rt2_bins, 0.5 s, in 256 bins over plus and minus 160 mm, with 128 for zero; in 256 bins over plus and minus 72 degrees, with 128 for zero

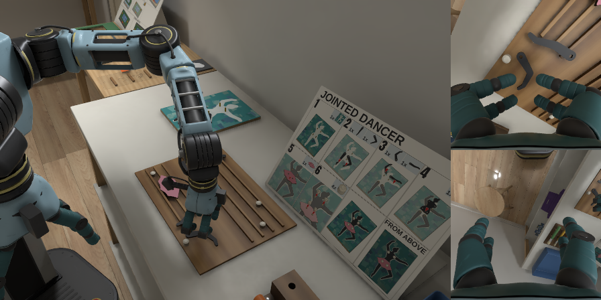R 562 -91 300, 0 0 -100, 0 100 0, 112, tips 19 -66 131, 19 66 131, -19 66 131, -19 -66 131. L 544 249 42, 0 1 -100, -35 94 0, 25, tips 19 20 109, 19 -20 109, -19 -20 109, -19 20 109. Base. Camera 918 -184 711, -47 63 -62, 80 61 2

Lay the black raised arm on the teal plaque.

0 128 128 128 128 128 128 0 128 128 128 128 128 128 128 128 128 128 128 128 128 128 125 128 128 128 199 128 128 128 128 128 128 128 128 128 128 128 128 128 128 128
